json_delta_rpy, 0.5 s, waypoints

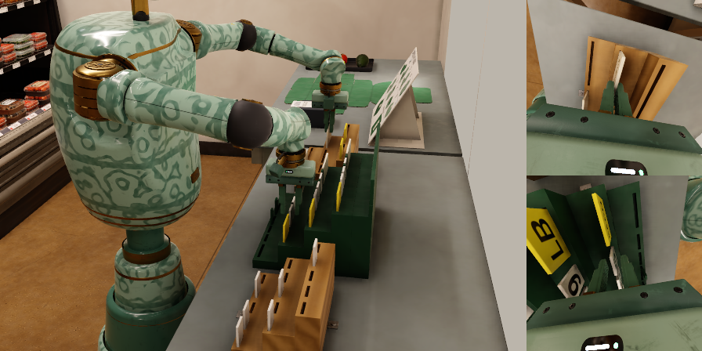R 389 -17 107, 0 0 -100, -100 0 0, 24. L 418 571 114, 0 0 -100, 100 0 0, 4. Base. Camera 610 -1361 778, -19 90 -39, 98 20 -1

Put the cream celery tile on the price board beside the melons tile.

{"right": {"position": {"x": -4.5, "y": -33.0, "z": 37.5}}, "left": {"position": {"x": -13.0, "y": -60.6, "z": 33.7}, "grip": 0.00}}
